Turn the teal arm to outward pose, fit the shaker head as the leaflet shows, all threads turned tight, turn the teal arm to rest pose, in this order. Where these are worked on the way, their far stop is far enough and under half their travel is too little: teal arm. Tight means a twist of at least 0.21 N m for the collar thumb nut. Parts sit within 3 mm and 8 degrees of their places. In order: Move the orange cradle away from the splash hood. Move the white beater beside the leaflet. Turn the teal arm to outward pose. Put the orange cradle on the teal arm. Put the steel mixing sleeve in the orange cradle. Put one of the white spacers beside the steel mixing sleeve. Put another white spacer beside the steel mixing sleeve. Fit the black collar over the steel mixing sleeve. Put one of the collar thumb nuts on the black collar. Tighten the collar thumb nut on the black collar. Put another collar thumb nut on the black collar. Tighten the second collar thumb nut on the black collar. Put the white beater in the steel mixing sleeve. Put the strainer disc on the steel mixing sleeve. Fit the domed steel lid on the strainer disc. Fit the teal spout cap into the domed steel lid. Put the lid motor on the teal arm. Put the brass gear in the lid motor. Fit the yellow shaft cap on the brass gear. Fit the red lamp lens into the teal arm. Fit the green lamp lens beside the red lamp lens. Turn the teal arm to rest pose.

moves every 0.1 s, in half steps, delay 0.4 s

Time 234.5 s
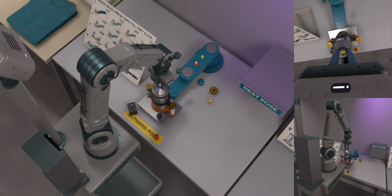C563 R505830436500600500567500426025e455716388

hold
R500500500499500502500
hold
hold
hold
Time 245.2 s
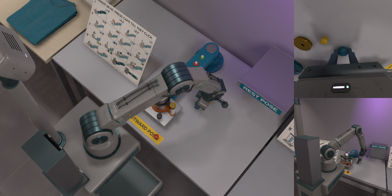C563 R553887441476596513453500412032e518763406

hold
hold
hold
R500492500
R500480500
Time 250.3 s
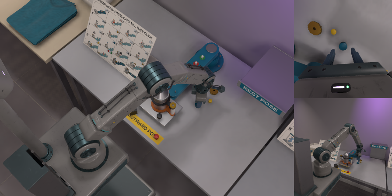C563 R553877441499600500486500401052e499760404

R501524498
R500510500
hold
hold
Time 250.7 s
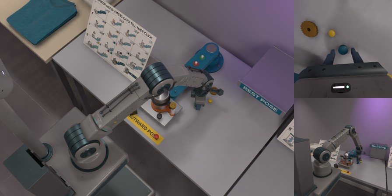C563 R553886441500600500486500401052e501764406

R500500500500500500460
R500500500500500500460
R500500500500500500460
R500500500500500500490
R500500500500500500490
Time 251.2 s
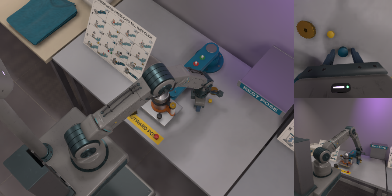C563 R553888441501600500486500401052e502767407

R500500500500500500490
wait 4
R498488499
R498476499
R498460499
R497444501500498500500
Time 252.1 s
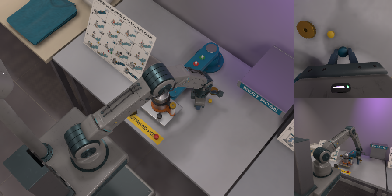C563 R553888441501600500486500401032e502767407

R488422500499494502500
R479408499499488502500
R468404498500482500500
R457406496500478500500e455432466
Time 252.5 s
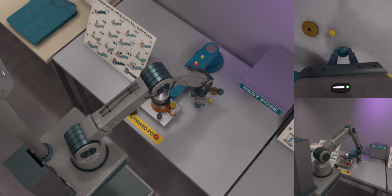C563 R553882441501600500486500401032e500763406

R446414496499472502500
R438422493499468502500
R434434495501466503500
R431442496499466502500
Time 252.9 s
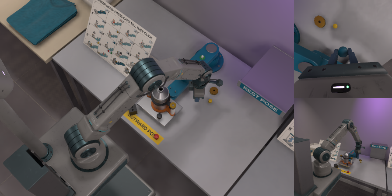C563 R549865440501600500495500400032e492750402

R432450494499464502500
R432452494499464502500
R432452494502464501500
R431450496502464501500
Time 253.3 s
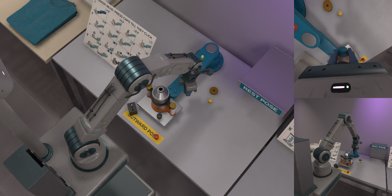C563 R534847439501600500521500402032e481737394

R435452494499466502500
R439460494499468502500
R449484498499474502500
R463504498499480502500
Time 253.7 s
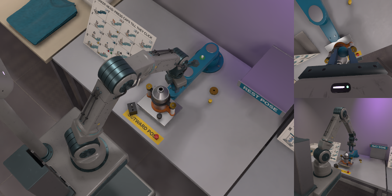C563 R519836438501600501546500411032e469727388

R481520500500488500500
R493522500
R498514499
hold
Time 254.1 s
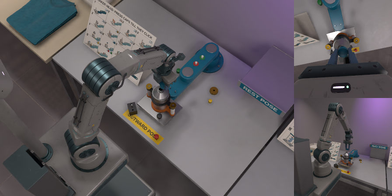C563 R507830436500600500564500424032e459722383

hold
hold
hold
R497502501
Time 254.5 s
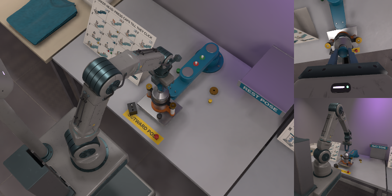C563 R505833436500600500567500426032e459722383

R497506501
R498508499
R500508500
R500508500
R500510500
R500510500
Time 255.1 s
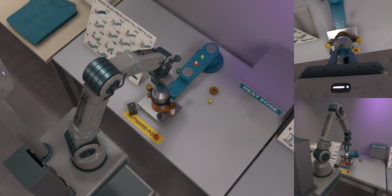C563 R505834436500600500567500426032e459722383

R500510500
R500508500
R500508500
R500510500
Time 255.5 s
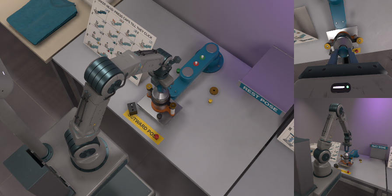C563 R505836436500600500567500426032e460722384

R500510500
R500510500
R500510500
R500512500
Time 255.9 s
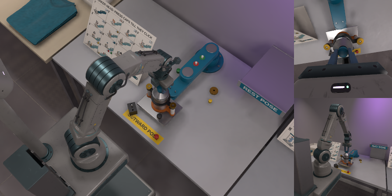C563 R505838436500600500567500426032e461723385

R500500500
hold
hold
hold
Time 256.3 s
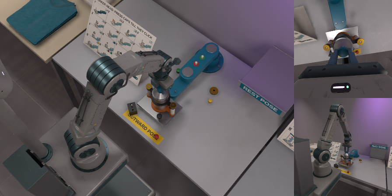C563 R505839436501600500567500426032e462723385

hold
hold
R501498498500500500514
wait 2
R498500499
R498498499
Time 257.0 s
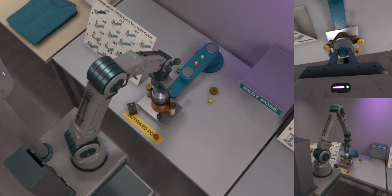C563 R505839436501600500567500426032e462723385

R500486500
R500472500
R499466502
R496464500500502500500
R487462499500506500500
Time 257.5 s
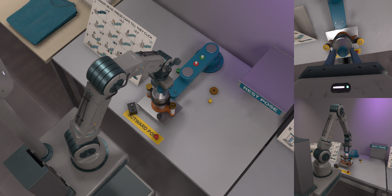C563 R505839436501600500567500426046e461723385

R472466499500510500500
R451494499499518502500
R436526497499524502526
R425550494500528500500
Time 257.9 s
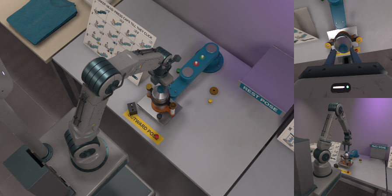C563 R505832436501600500567500425046e457721383

R419562496500530500500
R417566496500532500500
R424568496500530500500
R434570495500526500500
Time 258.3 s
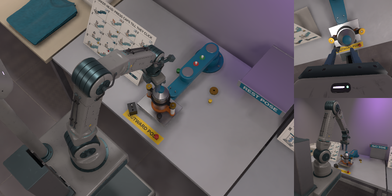C563 R495831435500600500557500418048e451719381

R447572497499520502500
R465570499499512502500
R479564499502508501500
R489548498
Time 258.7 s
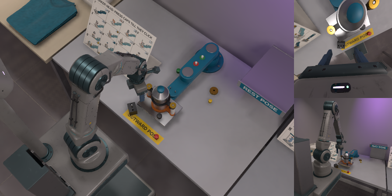C563 R478845434501600500537499407072e449719385

R497530498
R500514500
hold
hold
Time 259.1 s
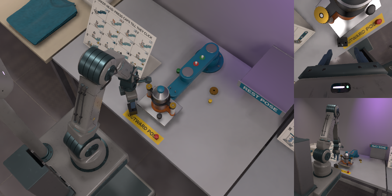C563 R470860434500600499526500403072e454724395

R500502500
R502514501
R502528501
R503544502498498499500
R503554502
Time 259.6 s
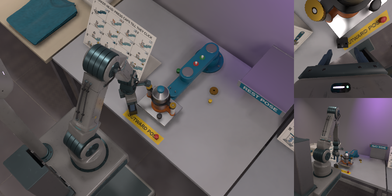C563 R469864434499600500526500403072e456726399

R502556501
R502550501
R500536500
R500524500
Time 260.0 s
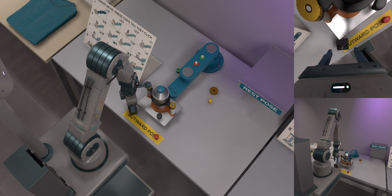C563 R469868434499600500526500403072e459729404

hold
R500502500
hold
R500500500501500498460
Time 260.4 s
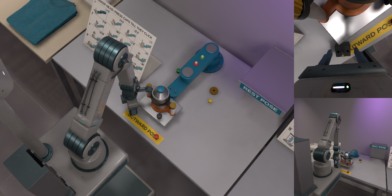C563 R470880434500600499526499404072e462736415

R500500500500500500460
R499500497500500500460
R501500498500500500460
R500500500500500500490
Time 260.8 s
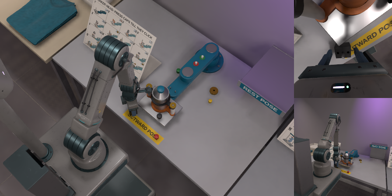C563 R470882434500600499526499404072e462737416

R500500500500500500490
R500500500500500500490
hold
hold
hold
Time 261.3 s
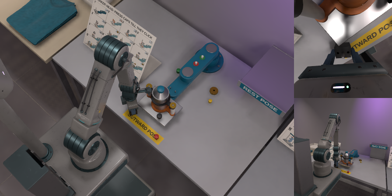C563 R470882434500600500526500404050e462737416

hold
R500482500
R500460500
R500430500
R500408500
R501396503e466442402
R504394505500498500500e460452407
R515400517500494500500e457464430
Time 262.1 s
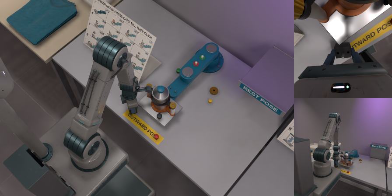C563 R470878434500600500526500404050e461734412

R521414526501492503500e465480454
R527442532499490502500
R530466531500488500500
R532482532500488500500
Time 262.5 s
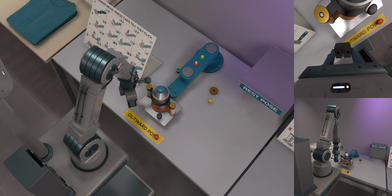C563 R470857435501600500527500404050e453722393

R535486534500488500500
R552484541500482500500
R571478548500476500500
R588474545500472500500
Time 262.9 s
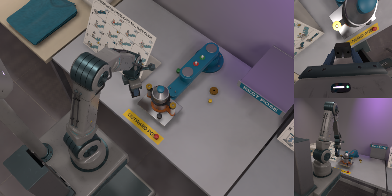C563 R475843441500600499534499406050e449720387

R597474534501470498500
R593476517501472498500
R582478505500476500500
R563484498500482500500
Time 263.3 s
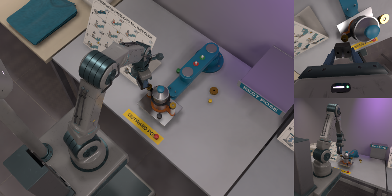C563 R486839450500600499546499411050e456723391

R545490496501488498500
R542498494501490498500
R546508492500488500500
R543530492500490500500
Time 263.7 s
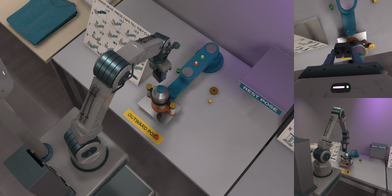C563 R505834455500600499564500423050e466727393

R532546495500492500500
R517550496500494500500e534524506
R508548498
R504544498
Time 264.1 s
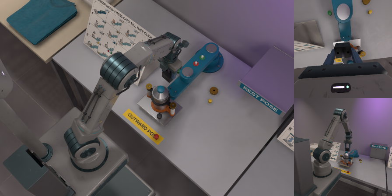C563 R516834454500600500571500429050e471730393

R500540500
R498538499
R500536500
R500532500
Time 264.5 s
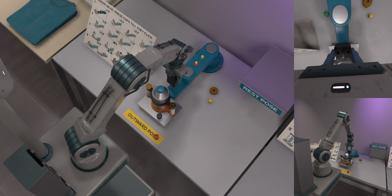C563 R521845453500600499573500432050e479735395

R500526500
R498514499
hold
hold
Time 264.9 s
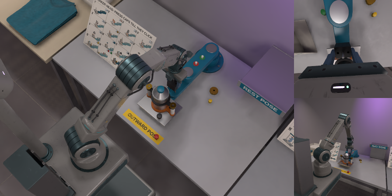C563 R521853453500600500573500432050e482739397

hold
hold
R500502500
R500504500500498500500
